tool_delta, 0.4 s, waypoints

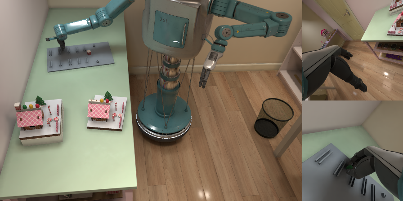R -543 1126 1510, -1 100 0, -26 0 97, 8, tips 15 35 124, 24 60 125, 6 57 125. L 307 849 953, 0 100 0, 41 0 91, 96, tips 15 12 123, 21 -106 124, 4 -106 125. Base. Camera 1162, 4 73 68, 100 -6 0

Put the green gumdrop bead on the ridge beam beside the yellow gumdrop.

R500500483500500500492t501509497i499494498m500496498 L500500500 B500500500
